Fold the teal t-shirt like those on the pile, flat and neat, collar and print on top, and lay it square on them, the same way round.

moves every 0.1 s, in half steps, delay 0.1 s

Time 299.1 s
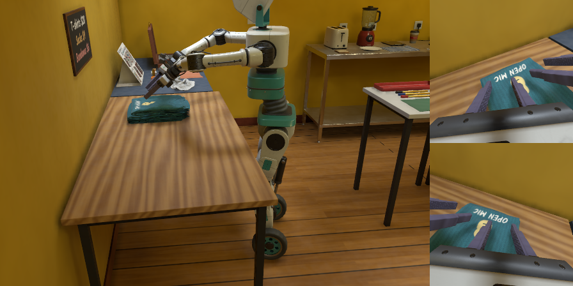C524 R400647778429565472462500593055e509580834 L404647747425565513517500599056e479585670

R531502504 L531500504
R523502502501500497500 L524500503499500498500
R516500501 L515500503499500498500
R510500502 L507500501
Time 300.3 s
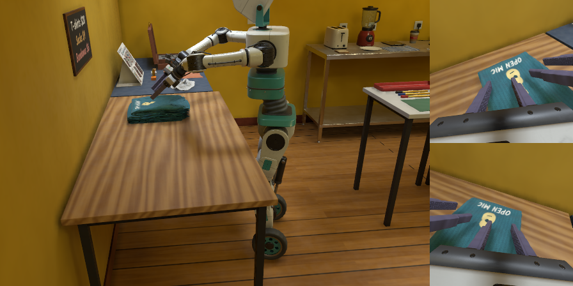C524 R407649780431567472462500593055e512579839 L412649748427567513517500599056e479586669

R495524498 L496524500e500504504
R496524500e495508489 L498524501e500504504
R497524499 L497522499
R498524501 L497526499
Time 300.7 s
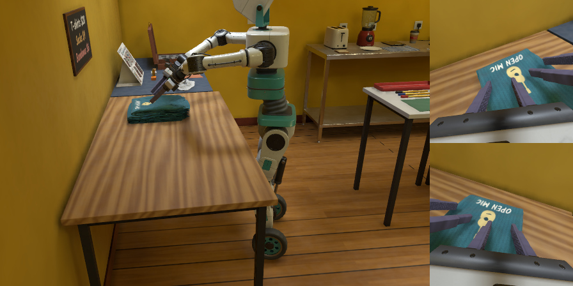C524 R406655779431567472462500593055e511582837 L411654748427567513517500599056e479588670

R500526500 L498526501
R498522501 L500524500
R499522498 L499524498
R499520498 L500520500
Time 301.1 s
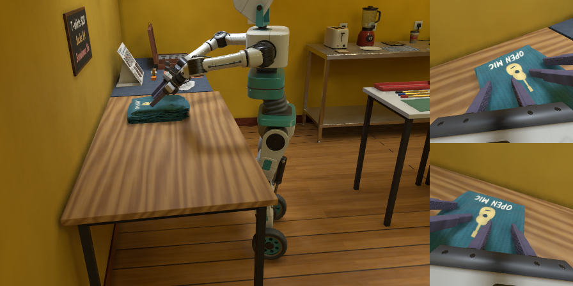C524 R406660780431567472462500593055e510585836 L410660748427567512517500599056e479591671

R500518500 L500516500
R499514503 L500516500
R498510501 L500514500
R500508500 L500510500
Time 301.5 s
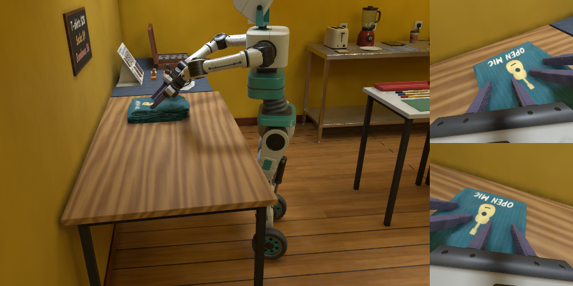C524 R406664779431567472462500593055e510588835 L410664748427567513517500599056e480593672

R500506500 L500506500
hold
R500504500 L500504500
hold
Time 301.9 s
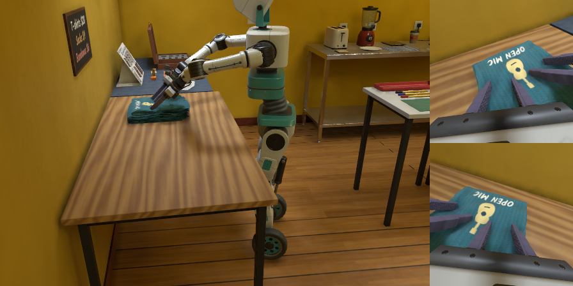C524 R406665779431567472462500593055e510588835 L410665748427567513517500599056e480594672

hold
hold
R498496501 L500498500498500501500
R498490501 L500492500
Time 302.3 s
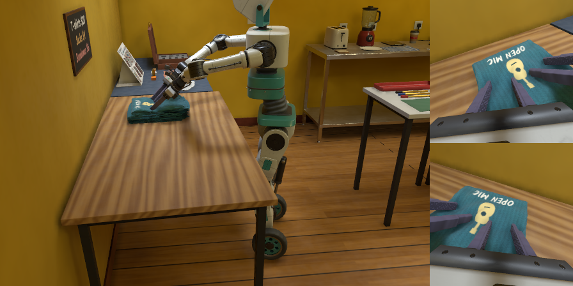C524 R406665779431567472462500593055e510588835 L410665748427567513517500599056e480594672

R499484503498498501500 L500486500
R501480502 L500480500
R500474500500500500500 L500472500
R501468497 L500468500
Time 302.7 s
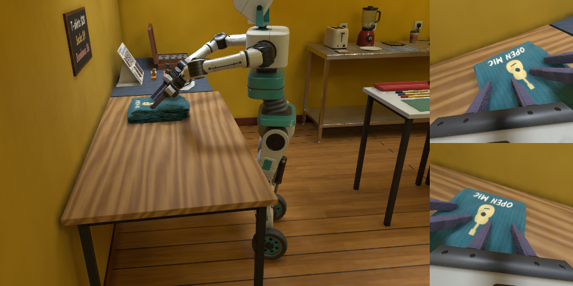C524 R406662780431567471462500592055e510587836 L410662748427567512517501599056e479593672

R502466499e500476504 L502468499
R504468500e500474504 L503468501
R510468502501500497500 L508466503499500498500
R517466503502500495500 L517466503500500496500
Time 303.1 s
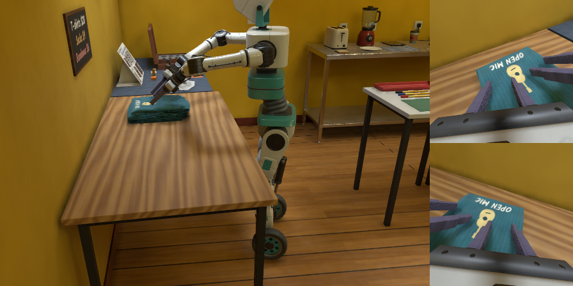C524 R406655779431567472462500592055e511582837 L411655748427567512517501599056e479589670

R524468503 L524468503500500496500
R529470503501500497500 L530472505500500496500e499474494
R532472506502500495500 L532472506500500496500
R534476505502500495500 L534476505498500496500
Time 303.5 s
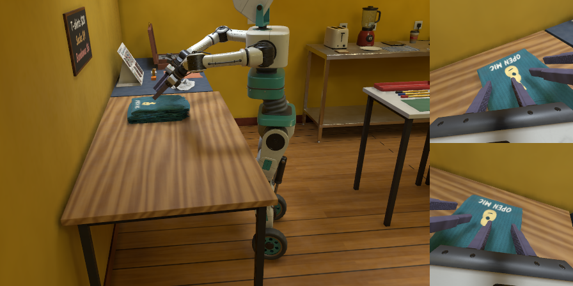C524 R411648780433569473462500593055e514576841 L416648749429569512517500599056e479584669

R536480504502500495500 L536480504497500495500
R537484506502500495500 L537484506499500494500
R539484505502500495500 L539486507499500494500
R541488506504500494500 L540486504499500494500
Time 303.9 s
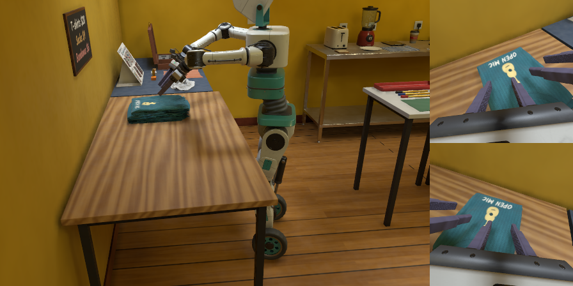C524 R418644781435572473462500593055e517572845 L423644750431572512517501599056e479581669

R541488506504498494500 L541486506499500494500
R542490508502498495500e520480517 L541490506499500494500
R539492505500500496500 L539494507
R533496503502500495500 L534496505498500496500
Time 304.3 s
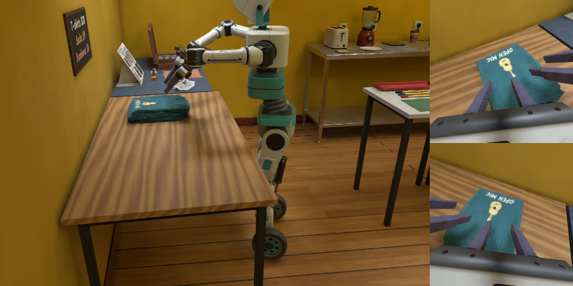C524 R428640783439575475462500592055e522568849 L433641751435575511517500598056e479579669

R524500503 L524498503
R517500503501500497500 L515500503501498497500
L508500503
L503500501499500498500
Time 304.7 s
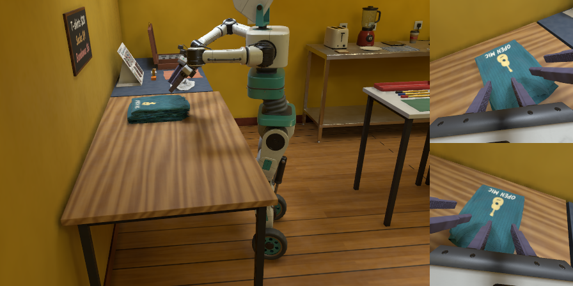C524 R434640784441577475462500592055e525567852 L438640752436576511517500599056e478579671

hold
hold
R506500504 L504498495
R515498508501502497500 L510496488499500498500
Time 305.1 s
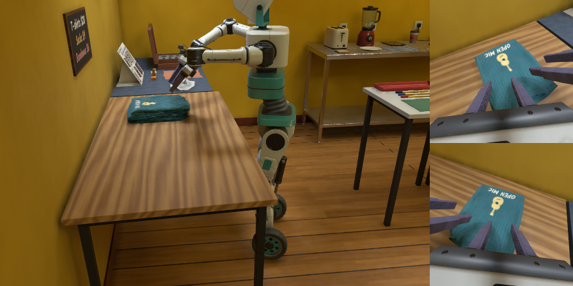C524 R434640784441577475462500592055e525567852 L439640752437577511517500599056e478579671

R525494514500504496500 L517494480500500496500
R532492519502504495500 L525494474499500494500e503484476
R542492526503506492500e527486518 L531492468499500494500e503484471
R549490529503506492500 L537490463498500492500
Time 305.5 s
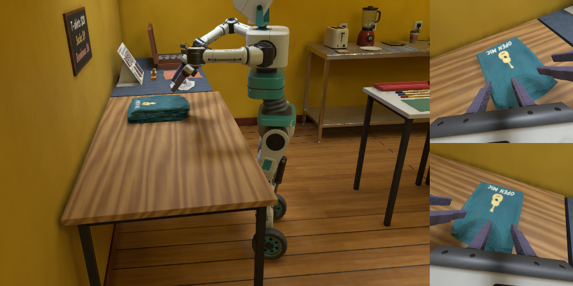C524 R438639786442578477464501593055e528566855 L442639749438578511517500599056e479577667

R549488529503508492500 L538488460497500490500
R551490530502508490503 L538490460497500490500
R551488530502506490500 L538488460499500489500
R551488530503506489500 L540488459499500489500
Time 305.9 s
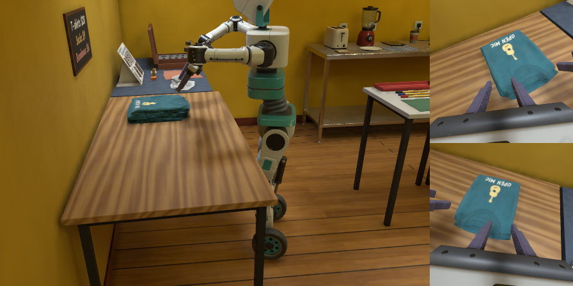C524 R448637792446582481469501595055e536564859 L450637741443582510517500598056e480575659

R549490531503508489500 L538488460497500490500
R549490531502508490500 L538490460498500492503
R552490532502508490500e539492516 L538490460498500492500
R552488532504506491500 L538488460497498490500
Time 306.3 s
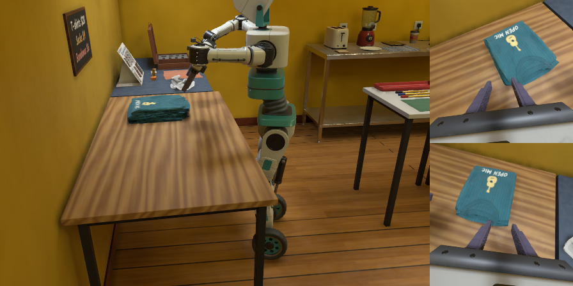C524 R461634800451586486475502597058e544563864 L459634731450586509518500598056e483573651

R551488530504506491500 L538488460497498490500
R549490531502508490500 L538488460497500490500
R549490531502508490500 L539490462497500490500e517488467
R549490529503506489503 L539490462497500490500e518486466
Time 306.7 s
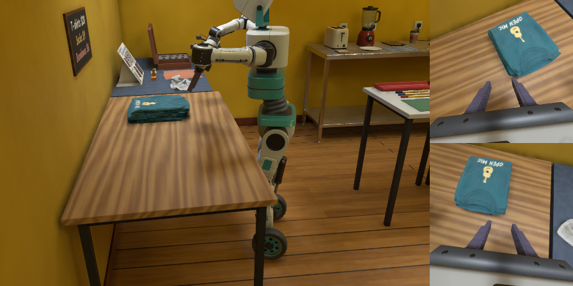C524 R472631807456589490480501598058e554563867 L468631723456589508517500599059e486572643

R542490526503506492500 L534490465498500492500
R536492522503506492500 L526492471498500492500
R526496516 L520496481
R517498511501502497500 L513496486498500496500
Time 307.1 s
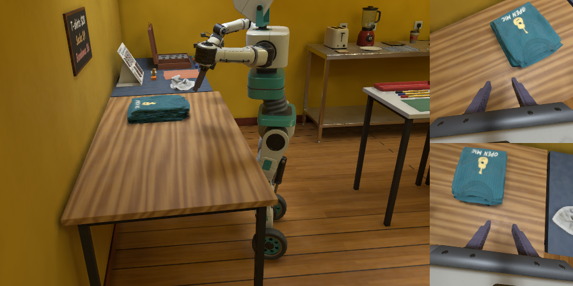C524 R482629813461592494485500599061e561564870 L475629715461592507517500598059e490570636

R510498506501502497500 L508498494
R503498501
hold
hold
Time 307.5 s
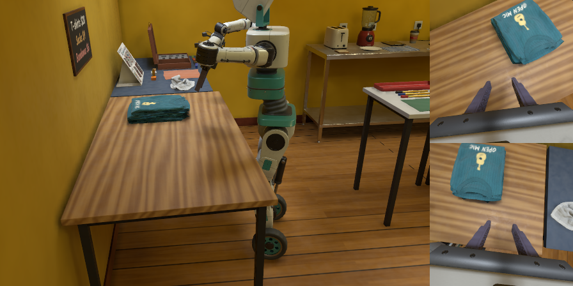C524 R484629814463593495486500599061e563565870 L477629713462592506518500598059e491569635

hold
hold
hold
hold
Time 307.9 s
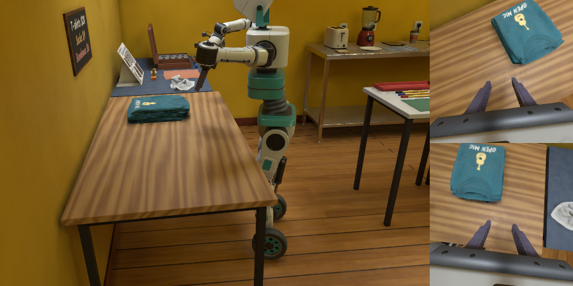C524 R484629814463593495486500599061e563565870 L477629713463593506517500598059e491569635

hold
hold
hold
hold
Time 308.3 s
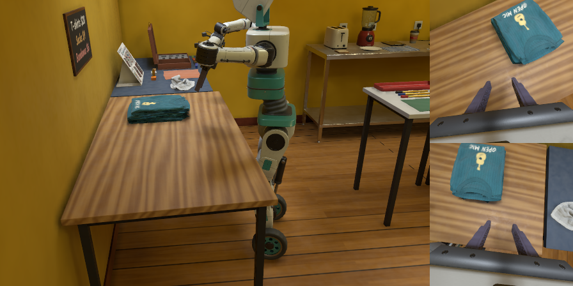C524 R484629814463593495486500599061e563565870 L477629713463593506517500598059e491569635

done
